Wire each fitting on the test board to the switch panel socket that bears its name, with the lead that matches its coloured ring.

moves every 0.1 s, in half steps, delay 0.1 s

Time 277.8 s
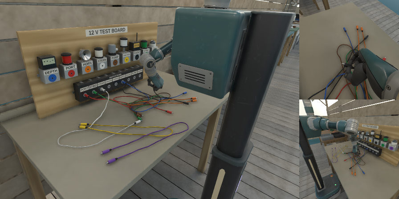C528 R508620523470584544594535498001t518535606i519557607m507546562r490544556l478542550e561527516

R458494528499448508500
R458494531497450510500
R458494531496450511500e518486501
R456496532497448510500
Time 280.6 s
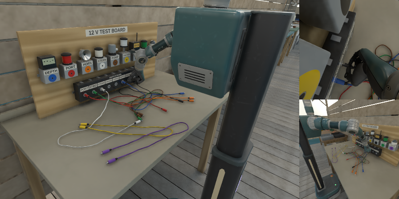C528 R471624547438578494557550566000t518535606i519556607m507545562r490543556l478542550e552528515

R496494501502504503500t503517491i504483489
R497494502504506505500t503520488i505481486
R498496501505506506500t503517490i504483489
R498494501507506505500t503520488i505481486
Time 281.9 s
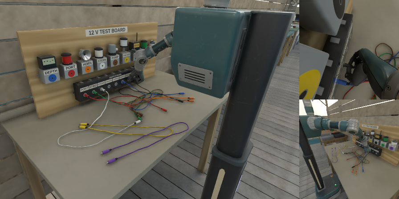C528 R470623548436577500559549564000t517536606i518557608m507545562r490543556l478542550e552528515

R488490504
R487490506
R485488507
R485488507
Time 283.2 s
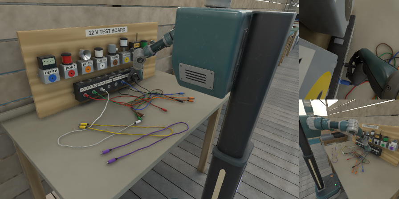C528 R468623550436577500560549563000t515539605i518560608m507545562r490543556l478542550e549528514

R508498497501500502500
hold
R505498496i507470477
Rt505523482i506473481m500501499r500501499l500501500
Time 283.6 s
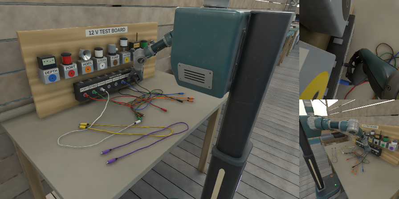C528 R468623549435576500559550563000t516539606i518559608m507545562r490543556l478542550e550528515

Rt504520486i505476485
Rt504518487i505478486m500500501
Rt502509494i502488493m500499505r500498504l501498503
Rt501497499i500501498m500499507r500497507l501498505
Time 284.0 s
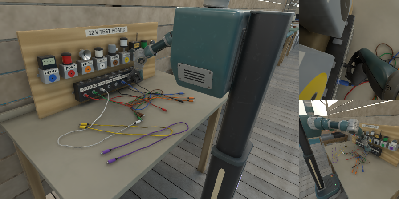C528 R469623549435576500559550563000t517537606i518558608m507545562r490544555l478543550e551528515

Rt501492501i499507499m500499510r500497509l501498506
Rt501491502i499508500
Rt500493500i499507500r500500504
Rt500498499i500502500m500500502r500500502l500500502
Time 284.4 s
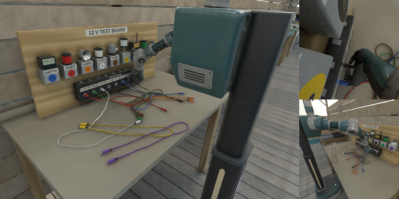C528 R469623549435576501559550563011t518529607i518565608m507544573r490540564l479540557e551528515

Rt500501499
R509490495t500499500i500501500
R528472490l500500501
R549456479502504499500
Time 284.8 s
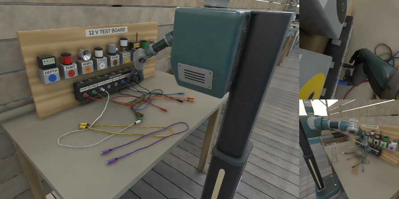C528 R470622549435576501559550563013t518527606i518567607m507544574r490540566l478540558e552527515

R569448458502510499500
R569452445502522496500l501499501e559468504
R553464448503538495500e520476502
R532476454504550492500e487488500
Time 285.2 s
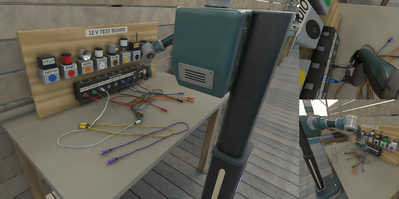C528 R484612541437577509567548557014t518526606i517567607m507544574r490540566l479539559e565521517

R526482456503554490500
R522484454501556489500
R523486451501556489500
R517490448500554490500
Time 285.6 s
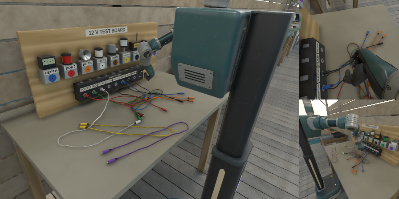C528 R490608534451581533587541527014t518526606i517567607m507544574r490540566l479539560e561519517

R513494446498554488500
R505498445497554490500
R499502444497554490500
R495506445495556491500e444516488
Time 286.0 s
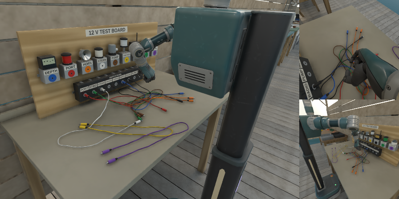C528 R494607524474584548593535491014t518526606i517567607m507544574r490540566l479539560e551521515

R492510448495556491500e442518485
R487512452494554492500
R486514450493554491500
R483514452492554493500
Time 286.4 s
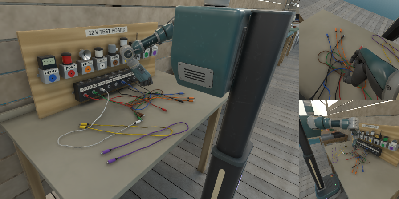C528 R493610513500586551584528453014t518526606i517567607m507544574r490540566l479539560e540525512

R482514455492554493500
R485516456491554495500
R485518456491552495500
R484518457490552497500
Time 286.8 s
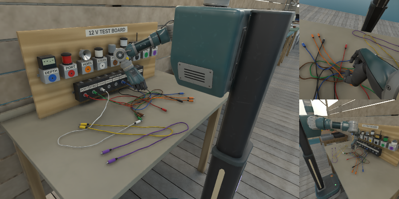C528 R490613504523588541560520422014t518526606i517567607m507544574r490540566l479539560e533531509

R485520458490554497500
R485520458490554500500
R486520460490554500500
R487522462490554500500
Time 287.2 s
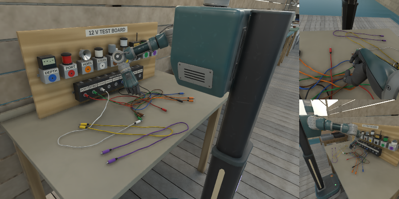C528 R487618494537590523525514404014t518526606i517567607m507544574r490540566l479539560e532537507

R487524462490554500500
R489524463490554503500
R491526463491554505500
R491526463491552505500
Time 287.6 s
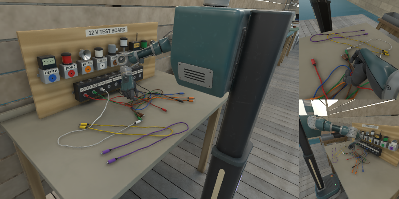C528 R485622487541591503491508401014t518526606i517567607m507544574r490540566l479539560e537543507

R492524468492548503500
R493520472494540505500
R495516478495530504500
R498510484497520502500
